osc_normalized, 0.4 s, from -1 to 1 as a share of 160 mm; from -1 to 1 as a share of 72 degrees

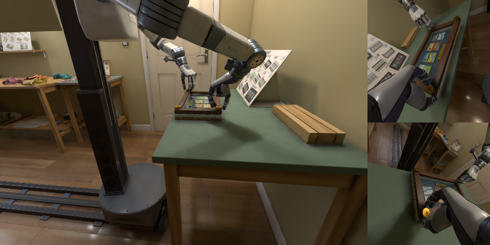R 479 -240 866, 0 2 -100, -66 75 1, 35, tips 15 22 124, 24 71 125, 7 72 125, -10 40 66, -21 39 60. L 379 133 865, -1 1 -100, -59 81 1, 34, tips 15 -22 124, 23 -71 126, 6 -72 125, -10 -41 66, -21 -39 59. Base. Camera 302 -887 1078, 4 92 -40, 100 -6 -3

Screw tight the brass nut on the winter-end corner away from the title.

[-0.001, -0.002, -0.003, -0.004, -0.005, 0.590, 0.28, 0.000, 0.000, 0.000, 0.000, 0.000, 0.000, 0.000, 0.000, 0.000, 0.000, 0.000, 0.000, 0.000, 0.000, 0.000, 0.001, 0.000, -0.015, -0.006, -0.010, 0.461, 0.28, 0.000, 0.000, 0.000, 0.000, 0.000, 0.000, 0.000, 0.000, 0.000, 0.000, 0.000, 0.000, 0.000, 0.000, 0.000, 0.000, 0.000, 0.000]
